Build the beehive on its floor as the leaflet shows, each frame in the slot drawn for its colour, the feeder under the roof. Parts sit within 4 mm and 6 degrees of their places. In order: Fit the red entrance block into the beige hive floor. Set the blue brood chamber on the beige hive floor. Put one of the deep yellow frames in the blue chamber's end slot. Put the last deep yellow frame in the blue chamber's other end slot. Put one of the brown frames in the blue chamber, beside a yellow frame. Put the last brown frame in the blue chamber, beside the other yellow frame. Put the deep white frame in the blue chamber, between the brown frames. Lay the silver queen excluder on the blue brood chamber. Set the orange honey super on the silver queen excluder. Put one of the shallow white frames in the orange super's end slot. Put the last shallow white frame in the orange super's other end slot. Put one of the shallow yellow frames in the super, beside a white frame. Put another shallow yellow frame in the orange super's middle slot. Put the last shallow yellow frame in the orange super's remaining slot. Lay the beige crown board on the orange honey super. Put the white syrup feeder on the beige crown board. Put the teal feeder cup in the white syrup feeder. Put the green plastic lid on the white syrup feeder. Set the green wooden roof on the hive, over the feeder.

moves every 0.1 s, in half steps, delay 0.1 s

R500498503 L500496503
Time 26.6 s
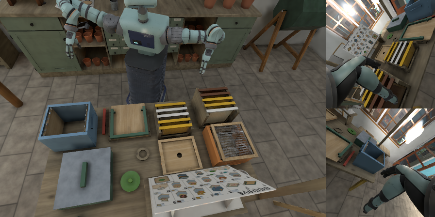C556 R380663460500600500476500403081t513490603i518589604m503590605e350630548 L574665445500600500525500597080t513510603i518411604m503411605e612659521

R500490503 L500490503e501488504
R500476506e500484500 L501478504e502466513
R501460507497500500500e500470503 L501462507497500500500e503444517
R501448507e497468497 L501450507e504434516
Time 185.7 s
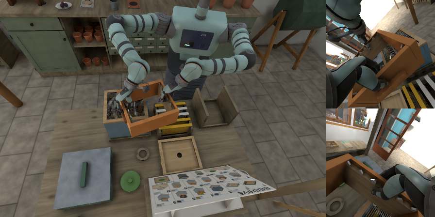C556 R459660360510595472406500465016t514524604i519552605m505553604e448606450 L510659378500600500594500534016t513474604i518446605m502445605e604617404

B506501437
Ri500481492 B505501445
Rt507533484i503483493 B504501457
B503501470
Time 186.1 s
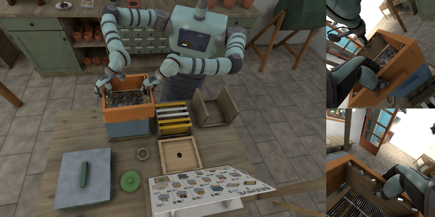C556 R436660378505595471402500482016t513524604i515552605m504553604e441606468 L489659387500600500598500517016t513474604i518446605m502445605e586617396

Rt506534483i502481492 B502501484
Ri500480491
Rt505533484i498479490
Ri495477488
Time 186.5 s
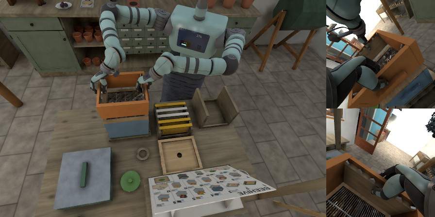C556 R433659381504595471401500485016t516523604i524551605m504552604e440606471 L487659388500600500599500515016t513474604i518446605m502446605e584617395

Rt502533484
Rt503532485i497479490
Rt505533484i500481492
hold
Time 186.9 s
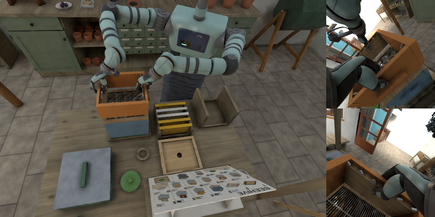C556 R433659381504595471401500485016t513524604i515552604m504552604e440606471 L486659388500600500599500515016t513474604i518446605m502445605e584617395

Rt506534483
Rt504534483i496477489
Rt502533484i494477488
R504506501i495478489 L504506501501500501500
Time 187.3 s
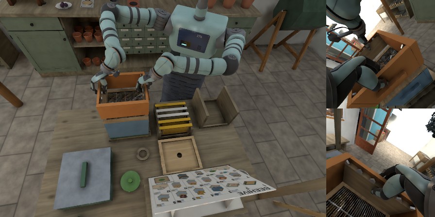C556 R433659381504596471401500485016t515524604i519552605m504553605e440606471 L487659388500600500599500515016t513474604i518446605m502445605e584617395

R504526499503500500500t504532485i499481492 L504526499504502501500
R504536499506502500500 L506536497t503467483m501512495
R504532499t505533484i501482492 L506532497503500500500
R504516501i503484494 L506518500
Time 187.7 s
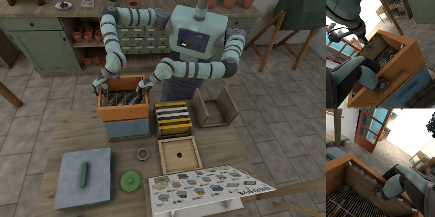C556 R433667380504596473401500485016t512524604i514552605m504553605e440609468 L487667387500600502599500514016t512474604i518446605m503445605e584623394

hold
Ri500481492
hold
R501498501
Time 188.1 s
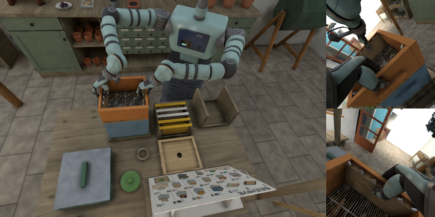C556 R434668380504596473401500485016t512524604i513552604m504553605e440610468 L487668387499600503599500514016t512474604i518446605m503445605e584623394

R500494500i503483493 L503494503
R500488497500498500500 L503486503500498500500
R501484496 L503484503
hold
